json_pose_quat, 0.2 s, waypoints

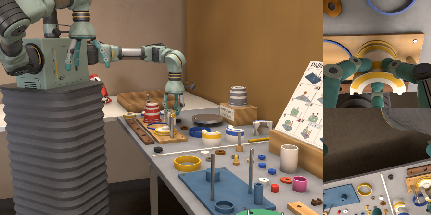R 342 -171 370, 0 0 -100, 0 100 0, 142, tips 0 -82 147, 71 41 147, -71 41 147. L 482 270 114, -2 -2 -100, 96 -29 -1, 19, tips 0 16 146, 14 -9 146, -16 -9 147. Base. Camera 1159 -1138 473, -46 86 -21, 89 46 -2
{"right": {"position": [0.342, -0.171, 0.370], "rotation": [0.001, 0.000, -1.000, 0.000], "gripper": 0.142, "thumb": [0.000, -0.082, 0.147], "index": [0.071, 0.041, 0.147], "middle": [-0.071, 0.041, 0.147]}, "left": {"position": [0.482, 0.270, 0.114], "rotation": [0.002, 0.804, 0.594, -0.015], "gripper": 0.019, "thumb": [0.000, 0.016, 0.146], "index": [0.014, -0.009, 0.146], "middle": [-0.016, -0.009, 0.147]}, "base": [0.000, 0.000, 0.000]}

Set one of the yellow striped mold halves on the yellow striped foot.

{"left": {"position": [0.482, 0.270, 0.094], "rotation": [0.003, 0.805, 0.594, -0.016], "gripper": 0.004, "thumb": [-0.001, 0.007, 0.142], "index": [0.002, -0.005, 0.140], "middle": [-0.001, 0.000, 0.138]}, "base": [0.000, 0.000, 0.001]}
